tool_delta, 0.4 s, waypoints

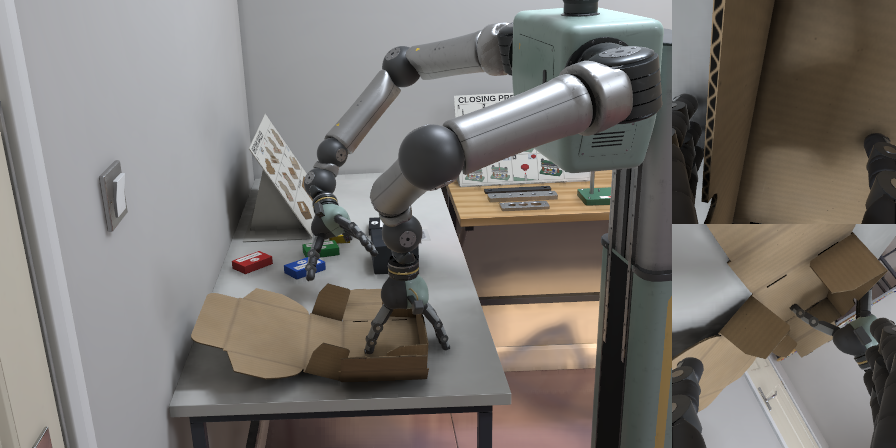R -30 687 1643, 17 50 -85, 88 -46 -9, 126, tips 0 -76 145, 23 74 147, 0 73 147, -23 74 146. L 97 781 1425, 1 100 0, -99 1 -15, 126, tips 0 75 145, 23 -74 147, 0 -74 147, -23 -75 146. Base. Camera 1598, -2 34 94, 100 6 0

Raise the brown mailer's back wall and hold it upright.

R510474554480479512500i500500500m500501500r500500500 L504499508507501499490t500490504i500501500m500501500r500502501
